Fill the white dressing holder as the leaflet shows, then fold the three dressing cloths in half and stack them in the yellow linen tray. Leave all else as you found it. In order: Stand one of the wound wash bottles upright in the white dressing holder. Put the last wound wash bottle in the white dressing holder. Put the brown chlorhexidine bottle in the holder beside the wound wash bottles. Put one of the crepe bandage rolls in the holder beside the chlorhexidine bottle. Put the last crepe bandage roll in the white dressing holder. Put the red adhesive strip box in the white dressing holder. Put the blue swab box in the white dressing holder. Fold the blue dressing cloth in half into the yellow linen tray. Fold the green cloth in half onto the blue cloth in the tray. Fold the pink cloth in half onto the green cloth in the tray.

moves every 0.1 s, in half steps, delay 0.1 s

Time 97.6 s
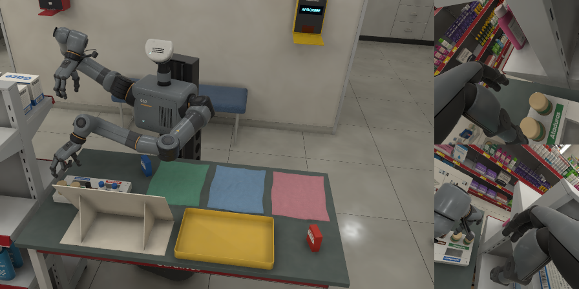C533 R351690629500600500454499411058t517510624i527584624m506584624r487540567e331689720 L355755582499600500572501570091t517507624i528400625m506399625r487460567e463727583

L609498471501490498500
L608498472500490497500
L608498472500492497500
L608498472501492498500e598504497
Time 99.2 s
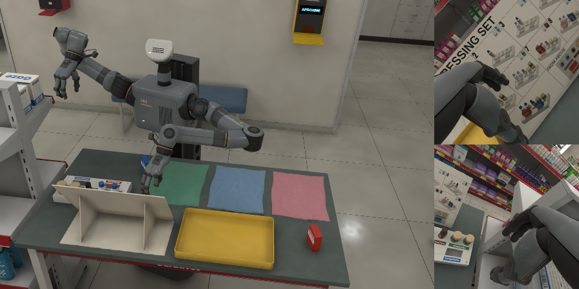C533 R352690629500600500454499411058t517510624i527584624m506584624r487540567e331689720 L451752555500600500542500591091t517507624i528400625m506399625r487460567e549719601

L586500477501486498500
L571502483501488498500e494338580
L555500486500492497500e469342570
L551498488498492499500e466390557
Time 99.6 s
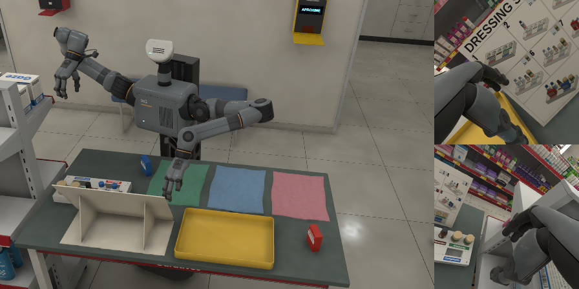C533 R352690629499600500454499411058t517510624i527584624m506584624r487540567e331689720 L470753550500600501532499595091t517507624i528400625m506399625r487460567e556691620

L554500485500490500500e475432547
L573500480500488500500
L596502478500484500500
L607500477499484502500
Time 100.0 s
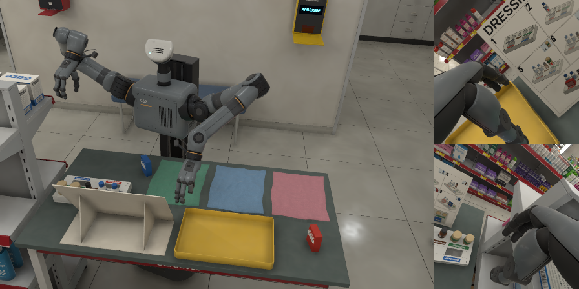C533 R351690629500600500454500411058t517510624i527584624m506584624r487540567e331689720 L482753547501600501525499597091t517507624i528400625m506399625r487460567e549672631

L610500476498486499500e497484539
L611502477498488499500e513504531
L610506479500490500500e511508524
L612508480500490500500
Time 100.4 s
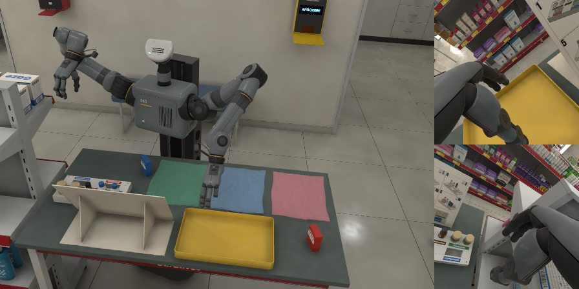C533 R351690629500600500454499411058t517510624i527584624m506584624r487540567e331689720 L506754542500600500515500599091t517507624i528400625m506399625r487460567e548668640

L610506482498490499500
L609506483500490497500
L611506485500490497500
L611508485498490499500
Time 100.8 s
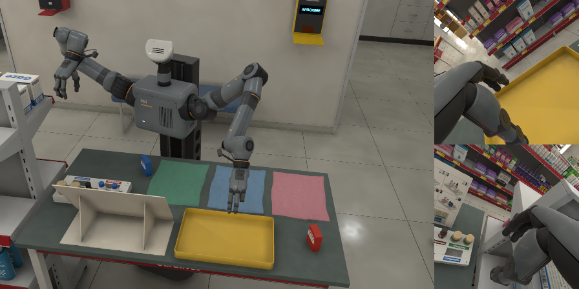C533 R351690629500600500454499411058t517510624i527584624m506584624r487540567e331689720 L531756538500600501508499600091t517507624i528400625m506399625r487460567e549669643

L614508484498490499500
L611508485500490497500
L612506486500490497500
L611506485498490499500
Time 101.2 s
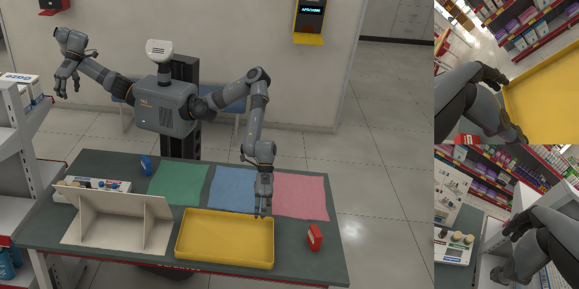C533 R352690629500600500454499411058t517510624i527584624m506584624r487540567e331689720 L555758535500600500501500600091t517507624i528400625m506399625r487460567e552673642

L612508486500490500500
L614510484501490498500
L611508485500490497500
L612508486500490497500
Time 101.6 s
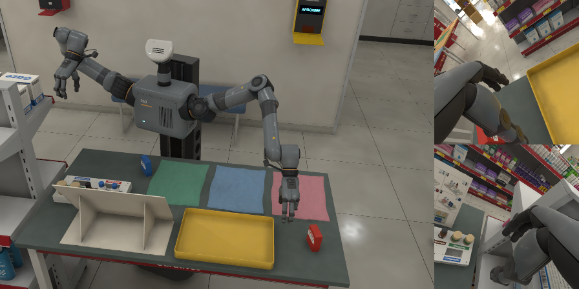C533 R352690629500600499454499411058t517510624i527584624m506584624r487540567e331689720 L579760532499600501493499600091t517507624i528400625m506399625r487460567e557681637

L612508486500490497500
L605520488498490499500
L598534487498492499500
L567546490500494497500
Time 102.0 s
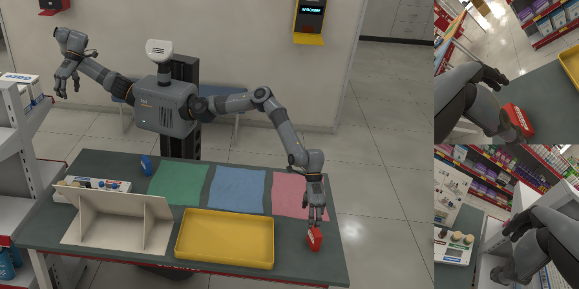C533 R351690629500600499454499411058t517510624i527584624m506584624r487540567e331689720 L603763528499600501487499599091t517507624i528400625m506399625r487460567e559690627

L529552496
L507536501
L502514504
L500500503
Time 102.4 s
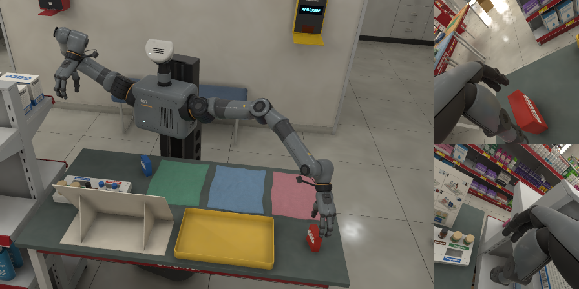C533 R352690629500600500454499411058t517510624i527584624m506584624r487540567e331689720 L611773527500600501484499599091t517507624i528400625m506399625r487460567e558698618

hold
hold
L498502496
L497504495
